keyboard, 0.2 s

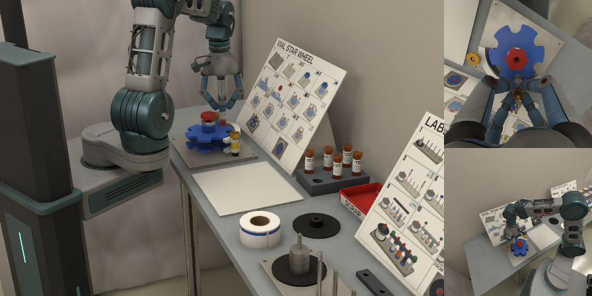R -19 561 1606, 1 100 2, -2 -2 100, 18, tips 0 -18 157, 18 0 156, 0 19 157, -19 0 157. Base. Camera 687, -1 40 92, 100 4 0

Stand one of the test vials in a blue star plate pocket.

> f5 x15
